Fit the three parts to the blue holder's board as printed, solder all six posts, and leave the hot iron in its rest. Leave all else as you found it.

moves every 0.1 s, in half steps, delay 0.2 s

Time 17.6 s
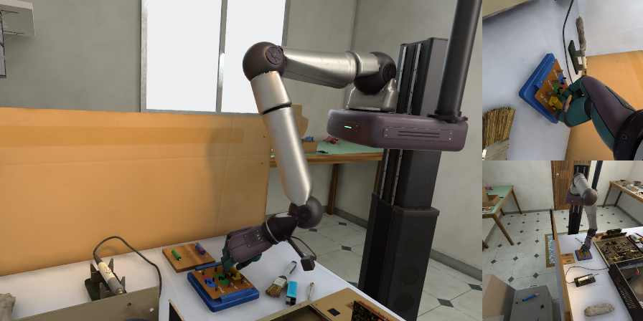C511 R502605435472580553412500453012t514528625i515565626m507544570r490541562l478540556e512482446

Rr500500501
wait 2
R497480505
R487462510e491460520
R461452525498498501500
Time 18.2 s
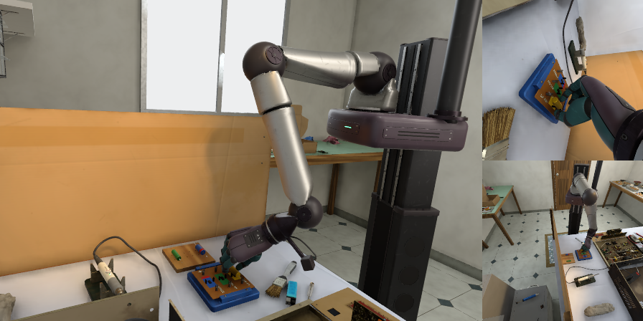C511 R502605435472580553412500453010t515529625i515565625m507544574r490540566l478539559e512482446

R436458541
R414474556498496504500
R403486562498496504500
R399496562498496504500
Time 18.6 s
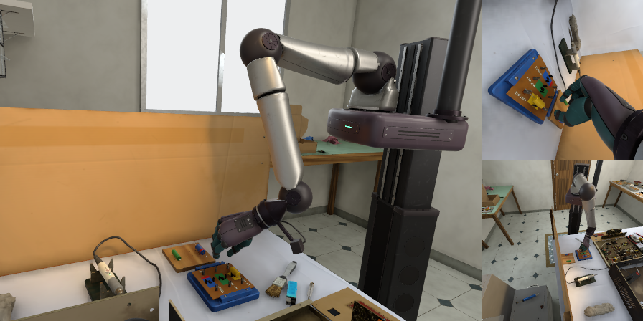C511 R494597440471580552412499453010t515529625i515565625m507544574r490540566l478539559e510474451

R397500564498496504500e483486562
R399508562498496504500
R405516560498496504500
R425532547
